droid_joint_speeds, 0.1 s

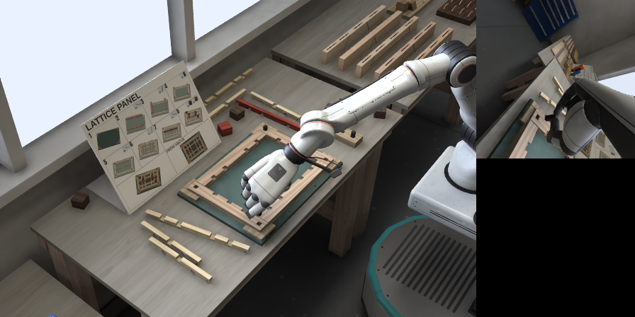R joints -60 26 83 -7 30 -46, 444 651 74, 42 0 -91, 0 100 1, 0, tips 24 51 154, 26 79 156, 9 64 89, -14 60 80, -31 59 72. Torso joints 324. Base. Camera -255 1600 1318, 47 -58 -67, -78 -62 0

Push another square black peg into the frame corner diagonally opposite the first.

[0.04, -0.01, 0.05, 0.21, -0.07, -0.12, 1.00, 0.000, 0.000, 0.000, 0.000, 0.000, 0.000, 0.000, 0.000, 0.000, 0.000, 0.000, 0.000, 0.000, 0.000, 0.000, 0.000, 0.000, 0.000, 0.00]
